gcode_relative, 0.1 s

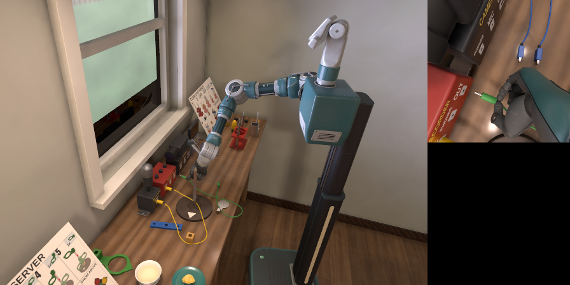R 588 -43 40, 53 43 -73, -13 -81 -57, 0, tips 17 37 106, 19 54 108, 6 44 65, -10 42 58, -22 41 52. Base. Camera 409 1136 1006, 4 -85 -52, -99 -8 6

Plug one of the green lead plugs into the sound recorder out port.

G91 G1 X0.0 Y0.0 Z0.0 A0.0 B0.0 C0.0 S0.4
